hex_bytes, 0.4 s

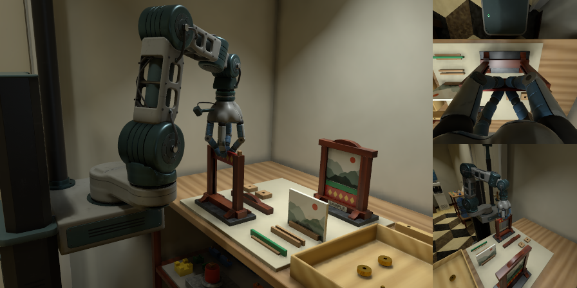R 29 272 1082, 1 100 1, 22 -1 98, 11, tips 0 -15 155, 15 0 156, 0 15 156, -15 0 156. Camera 482, 0 22 97, 100 -1 0

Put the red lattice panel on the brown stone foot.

8047F5AC0800800800FFF8008008008008007F48008008008008007F4
